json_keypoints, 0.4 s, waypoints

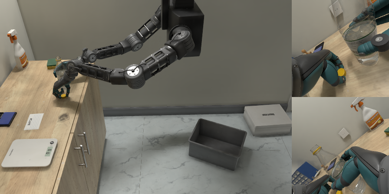R 740 134 902, 28 94 -17, 96 -29 0, 75, tips 15 2 125, 21 92 125, 4 92 125, -12 93 122. L 735 235 815, 0 0 -100, -100 -6 0, 23, tips 15 -28 124, 24 -66 125, 6 -67 124, -10 -42 58. Base. Camera 340 1612 1804, -5 -79 -61, -100 9 -3
{"right": {"points": [705.7, 20.3, 922.6, 694.0, 147.2, 902.2, 785.2, 120.0, 902.2], "thumb": [15.1, 1.8, 124.7], "index": [21.0, 92.1, 125.4], "middle": [4.1, 92.0, 125.3], "ring": [-12.4, 93.0, 121.6]}, "left": {"points": [735.9, 235.6, 934.6, 713.9, 233.7, 814.7, 757.0, 236.4, 814.5], "thumb": [15.1, -28.0, 123.6], "index": [24.2, -65.6, 124.9], "middle": [5.9, -66.8, 124.4], "ring": [-9.8, -41.6, 57.5]}, "base": [0.0, 0.0, 0.000]}

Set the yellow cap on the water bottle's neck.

{"right": {"points": [707.9, 20.2, 922.5, 711.7, 142.5, 902.2, 771.9, 124.5, 902.2], "thumb": [15.2, 16.6, 124.8], "index": [20.9, 73.9, 125.5], "middle": [4.1, 74.2, 125.3], "ring": [-12.4, 75.1, 121.7]}, "left": {"points": [735.4, 235.3, 966.2, 721.1, 232.5, 846.2, 748.8, 236.7, 846.1], "thumb": [18.1, -51.1, 115.6], "index": [22.5, -53.8, 121.8], "middle": [5.6, -55.1, 120.4], "ring": [-9.8, -41.8, 56.4]}}
